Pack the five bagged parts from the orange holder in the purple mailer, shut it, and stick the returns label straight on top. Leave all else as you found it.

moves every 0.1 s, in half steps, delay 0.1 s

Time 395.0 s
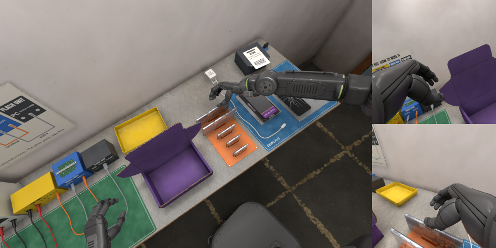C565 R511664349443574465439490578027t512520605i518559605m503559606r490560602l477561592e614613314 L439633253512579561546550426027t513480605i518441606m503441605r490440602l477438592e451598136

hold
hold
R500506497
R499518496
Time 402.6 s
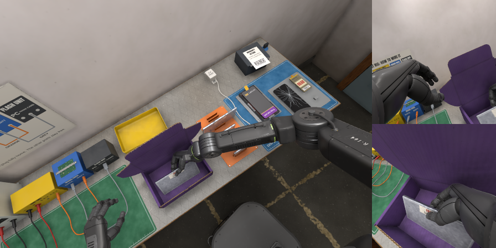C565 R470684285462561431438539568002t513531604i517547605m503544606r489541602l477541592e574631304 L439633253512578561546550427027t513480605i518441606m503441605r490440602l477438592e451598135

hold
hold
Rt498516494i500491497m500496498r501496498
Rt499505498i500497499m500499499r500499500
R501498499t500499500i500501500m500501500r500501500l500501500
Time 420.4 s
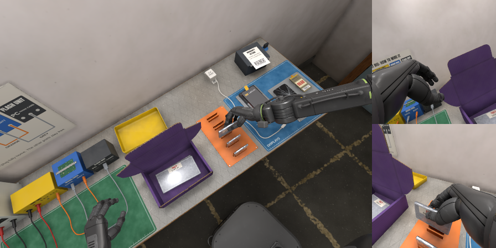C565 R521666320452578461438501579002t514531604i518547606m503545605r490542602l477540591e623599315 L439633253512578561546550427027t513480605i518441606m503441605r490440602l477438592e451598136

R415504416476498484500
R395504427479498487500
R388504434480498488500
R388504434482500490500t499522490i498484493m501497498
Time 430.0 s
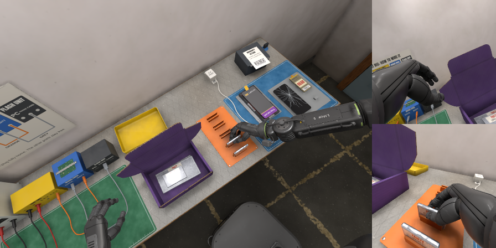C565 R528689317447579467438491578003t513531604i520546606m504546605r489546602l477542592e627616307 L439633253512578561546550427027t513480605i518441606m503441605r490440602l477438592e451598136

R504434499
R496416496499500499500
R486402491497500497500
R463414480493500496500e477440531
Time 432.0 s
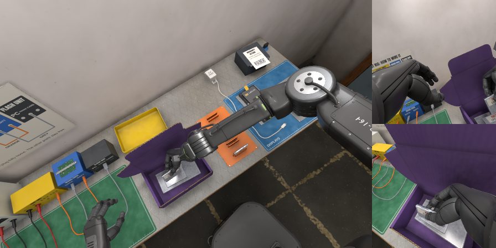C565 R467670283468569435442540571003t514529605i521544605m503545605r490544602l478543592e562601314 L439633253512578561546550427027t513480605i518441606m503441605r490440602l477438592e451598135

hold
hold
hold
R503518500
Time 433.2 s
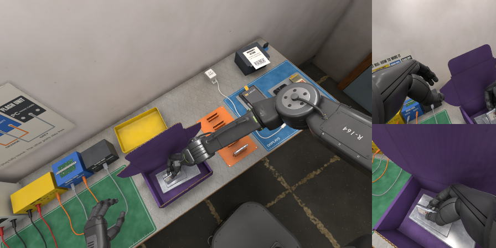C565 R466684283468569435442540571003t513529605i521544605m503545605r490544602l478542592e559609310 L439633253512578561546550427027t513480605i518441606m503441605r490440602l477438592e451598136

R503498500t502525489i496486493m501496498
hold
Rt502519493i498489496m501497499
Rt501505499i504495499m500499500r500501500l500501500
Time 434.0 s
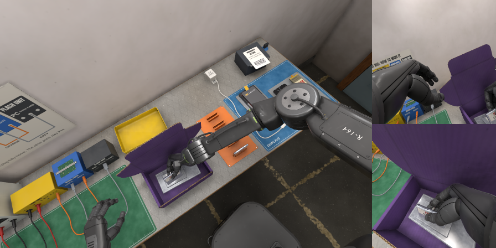C565 R466684283468569435442540571007t513527605i520546606m503546605r490545601l478543592e559609309 L439633253512578561546550427027t513480605i518441606m503441605r490440602l477438592e451598136

Rt500495500i501507500m500506501r500507501l500507500
Rt500491500i500512500m500511501r500512501l499514500
Rt500494500i499511500m500510500r500510500l499510500
Ri498507500r500507500l500508500
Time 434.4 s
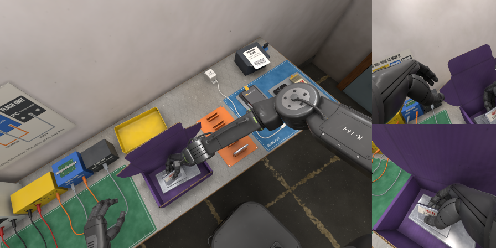C565 R466684283468569435442540571022t513520605i520555605m503555605r490555602l478554592e559609309 L439633253512578561546550427027t513480605i518441606m503441605r490440602l477438592e451598136

Ri498502500l500505500
hold
R503496500i499500500l499502500
R501490501507500504500t499501500
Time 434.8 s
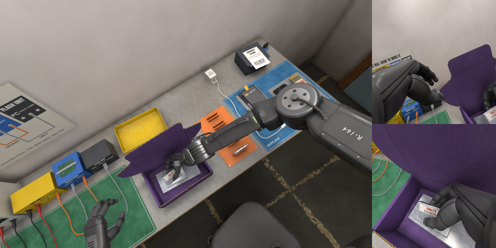C565 R466684283468569435442540571028t513519605i518559605m503559605r490560602l478561592e559609309 L439633253512578561546550427027t513480605i518441606m503441605r490440602l477438592e451598136

R500480506514500509500
R501466510524500516500
R506452511531500520500
R525434506534500523500
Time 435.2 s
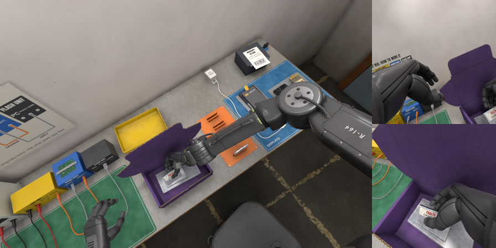C565 R465680285464573442440529575027t512520605i518559605m503559605r490560602l477561592e561610310 L439633253512578561546550427027t513480605i518441606m503441605r490440602l477438592e451598136

R552422502534500523500e570498529
R585434507528500520500e594494534
R609458514520500514500e610498530
R623484523513500510500e623500523
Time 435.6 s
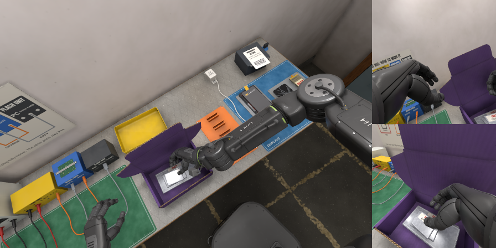C565 R475669286454578458438506578027t512520605i518559605m503559605r490560602l477561592e573610315 L439633253512578561546550427027t513480605i518441606m503441605r490440602l477438592e451598136

R630498527508500506500e627494516
R631506528507500504500e630490507
R630510530504498504500e632486497
R630514533504498504500e632480489
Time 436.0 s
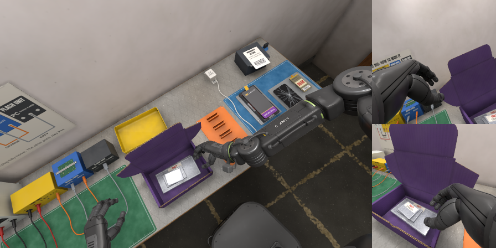C565 R497668292451579463438499579027t512520605i518559605m503559605r490560602l477561592e595610318 L439633253512578561546550427027t513480605i518441606m503441605r490440602l477438592e451598135

R630518536504498504500
R624524541506500503500
R617534548506500503500
R608544554506500503500
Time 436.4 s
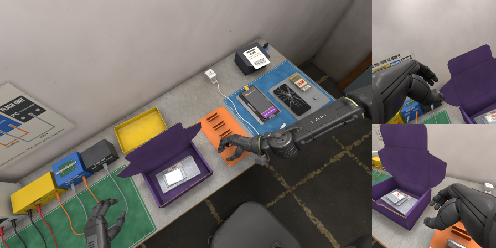C565 R519671299449578465438494578027t512520605i518559605m503559605r490560602l477561592e619606315 L439633253512578561546550427027t513480605i518441606m503441605r490440602l477438592e451598136

R596556552506500503500
R566568536
R535578519e504534484
R513570504e487538493
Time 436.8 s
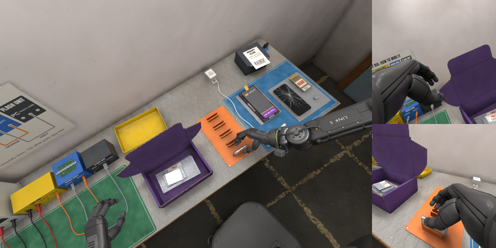C565 R534682307447579467438491578027t512520605i518559605m503559605r490560602l477561592e632606309 L440633253512578561546550427027t513480605i518441606m503441605r490440602l477438592e451598136

R503554500
R501530499
R501512499
R501502499
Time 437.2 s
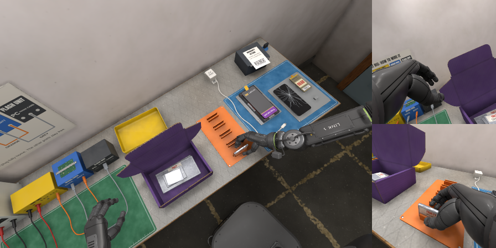C565 R535691307448579467438491578027t512520605i518559605m503559605r490560602l477561592e630612307 L439633253512578561546550427027t513480605i518441606m503441605r490440602l477438592e451598136

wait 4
R500498497
hold
hold
hold
Rt500503500i500497500m500498500r500497500l500497500
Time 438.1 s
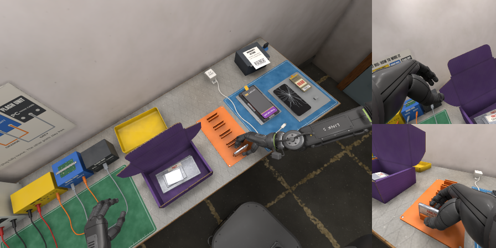C565 R534691307448579467438491578027t512520605i518559605m503559605r490560602l477561592e630612307 L439633253512578561546550427027t513480605i518441606m503441605r490440602l477438592e451598136

Rt500506500i500495500m500495500r500495500l500495500
Ri500495500r500495500l500495500
Rt500505500i500495500m500495500r500495500l500495500
Rt500505500i500495500m500495500r500495500l500494500
Rt500505500i500495500m500495500r500495500l500494500
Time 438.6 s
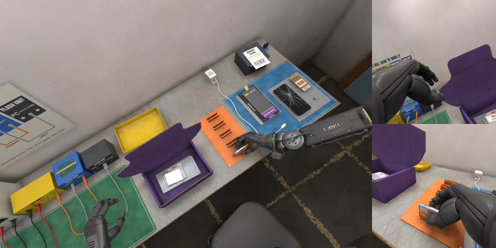C565 R534691307448579467438491578016t512525605i518553605m503554605r490554602l477555592e630612307 L439633253512578561546550427027t513480605i518441606m503441605r490440602l477438592e451598136

Rt500505500i500495500m500495500r500495500l500494500
Rt500505500i500494500m500495500r500495500l500494500
Rt500501500i500499500m500495500r500500499l500494500
R500500497t501508497i499495498m500498499r500497499l500497500
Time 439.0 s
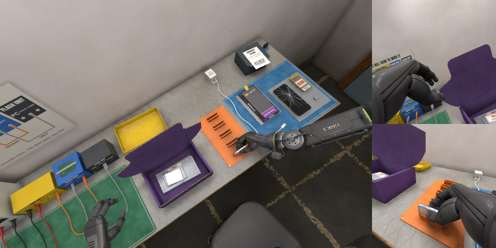C565 R534691307448579468438491578006t512530605i518549606m503548606r490549603l477548592e630612307 L439633253512578561546550427027t513480605i518441606m503441605r490440602l477438592e451598136

Rt502517493i499491496m501497497
Rt503523489i499487494m501495496r500497499
R503496497t502521491r500496499
R503484497i499486494m500494498l501498499
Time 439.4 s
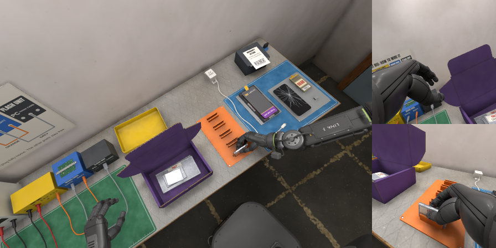C565 R534691307448579468438491578003t513533604i517549606m504547605r490549603l476545592e630612307 L439633253512578561546550427027t513480605i518441606m503441605r490440602l477438592e451598136

R501466499
R501442499l501499500
R500422497
R489406494499500499500
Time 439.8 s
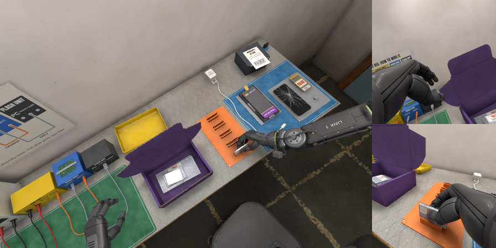C565 R534686307448579468438491578002t513533604i516549605m503547605r489546602l477544592e631609308 L439633253512578561546550427027t513480605i518441606m503441605r490440602l477438592e451598136

R472402488496500499500
R438428479489498494500
R408464469486498491500e417500541
R387490462482498490500e385514548
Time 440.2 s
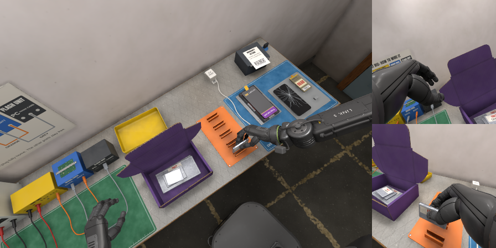C565 R530670305449579466438494579002t513533604i516549605m503547605r489546602l477544592e631601311 L440633253512578561546550427027t513480605i518441606m503441605r490440602l477438592e451598136

R380500460480500488500e372514544
R382502459482500487500e365512534
R383500460482500487500t501520491i501485494r500498499e364504524
R385500459483500488500e361502512
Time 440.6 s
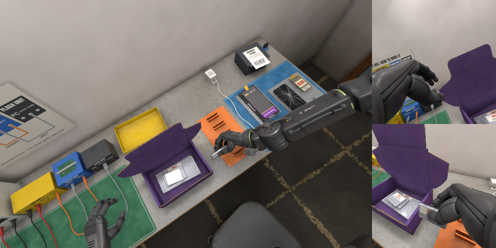C565 R509669299454577456438508578002t513533604i516549605m503547605r489546602l477544592e609603319 L439633253512578561546550427027t513480605i518441606m503441605r490440602l477438592e451598136

R383500460483500488500
R383502460483500488500
R383502460480502488500t500520491i498487495l500499499
R389500463482502490500e372486474
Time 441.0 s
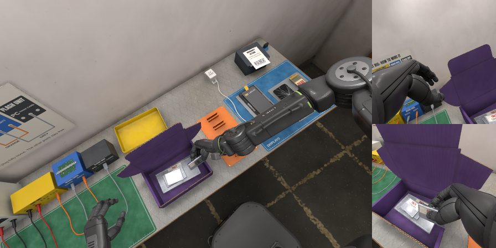C565 R488670292461575447439521576002t513532604i519548605m503547605r489546602l477544592e585603320 L439633253512578561546550427027t513480605i518441606m503441605r490440602l477438592e451598136

R397500466485502490500
R421500474489500491500
R445498481492500494500
R472498491
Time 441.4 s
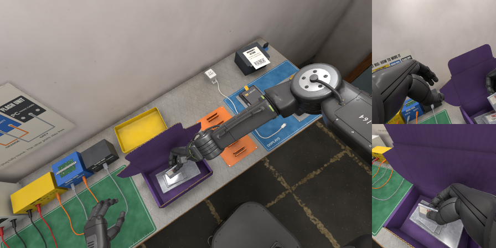C565 R469670285466572440441533573002t513532604i519548606m503547605r489545602l477544591e564601315 L439633253512578561546550427027t513480605i518441606m503441605r490440602l477438592e451598135

hold
hold
hold
hold
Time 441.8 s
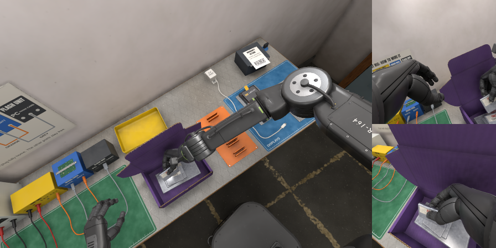C565 R465670284466571438441536573002t513532604i519548606m503547605r489545602l477544591e560600313 L439633253512578561546550427027t513480605i518441606m503441605r490440602l477438592e451598135

hold
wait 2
R506498500i498486494l501500500
hold
hold
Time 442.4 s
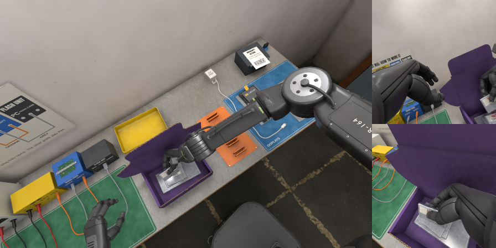C565 R465670284466571438441535573002t513533604i518548606m503547605r489545602l478544592e560600313 L439633253512578561546550427027t513480605i518441606m503441605r490440602l477438592e451598135

hold
R503516500
R503532500
R504548499
R504554499e490532484
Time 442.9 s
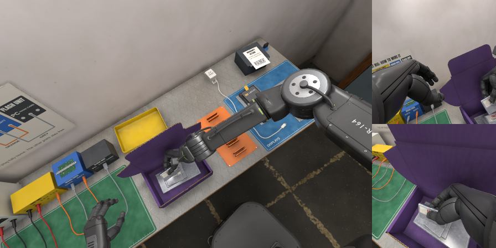C565 R465673284466571438441535573002t513533604i517548606m503547605r489545602l478544592e560602313 L439633253512578561546550427027t513480605i518441606m503441605r490440602l477438592e451598135

R503548500t500519492l499500500e487528484
R503538500e490522487
R503522500e494514491
Re496506496
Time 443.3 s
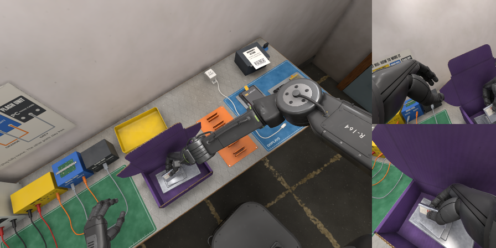C565 R465682284466571438441535573002t513532604i517548606m503547605r489545602l477544592e558607310 L439633253512578561546550427027t513480605i518441606m503441605r490440602l477438592e451598136

hold
hold
hold
Rt500510497i500493498m500497499r500499500
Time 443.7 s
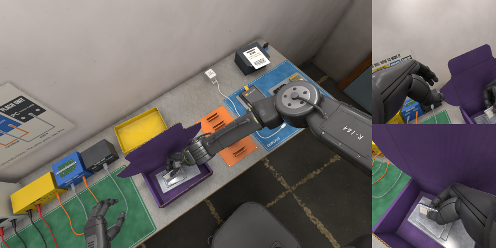C565 R465683284466571438441535573003t513532604i517548605m503547605r489545602l477544592e558608310 L439633253512578561546550427027t513480605i518441606m503441605r490440602l477438592e451598136

Rt500501500i500499500m500499500r500499500
Rt500499500i500501500m500501500r500501500l500501500
Rt500499500i500502500m500502500r500502500l500502500
Rt500499499i500502499m500503499r500503500l500503500
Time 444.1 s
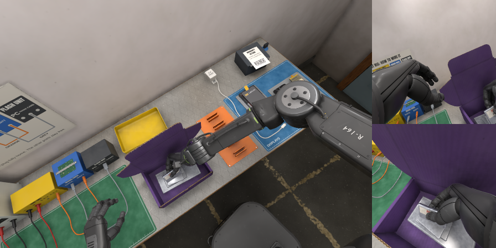C565 R465683284466571438441535573006t513530605i517550606m503548605r489546602l477545592e558608310 L439633253512578561546550427027t513480605i518441606m503441605r490440602l477438592e451598135

Rt500498500i500503500m500503500r500503500l500504500
Rt500492500i500508500m500508500r500509500l499511500
Rt500490500i500508500m500509500r500509500l500510500
Rr500509500l500508500
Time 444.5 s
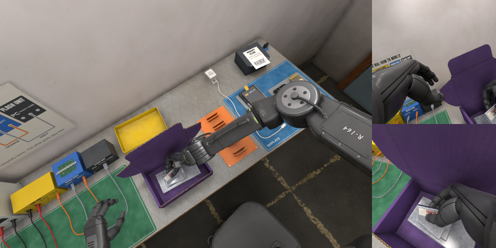C565 R465683284466571438441535573017t513525605i517555606m503554605r489553602l476553592e558608310 L439633253512578561546550427027t513480605i518441606m503441605r490440602l477438592e451598135

Rl501506500
hold
Rl500503500
R501494501503500503500 L507496507499498501500
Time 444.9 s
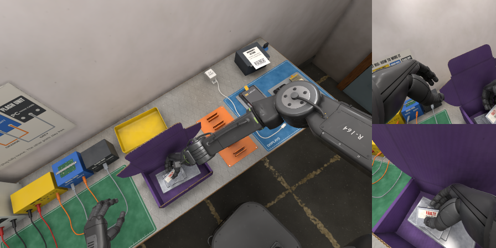C565 R465683284466571438441535573027t512520604i517559605m503559605r489559602l477560592e558608310 L439633253512578561546550427027t513480605i518441606m503441605r490440602l477438592e451598136

R501486504510500507500 L511490523497498503500
R501474507520500512500 L519480548493496504500
R506460509528500517500 L527470574490494507500
R520452500534500523500 L534462595487492510500
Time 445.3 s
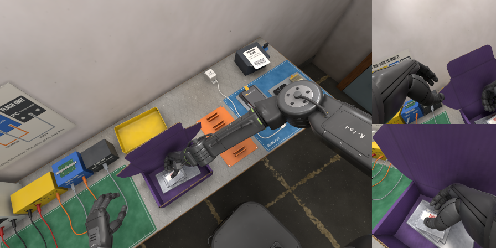C565 R465680285463574444440527575027t512519604i517559605m503559605r489559602l477561592e560609311 L441631258509580559547549426027t513480605i518441606m503441605r490440602l477438592e450600139

R547446488534502526500 L538456608486492511500
R571460470532502527500e579538512 L542458612484490513500
R587484457532500527500e582550501 L545464612486490514500
R591508447532500527500e578562488 L547478605487490513500
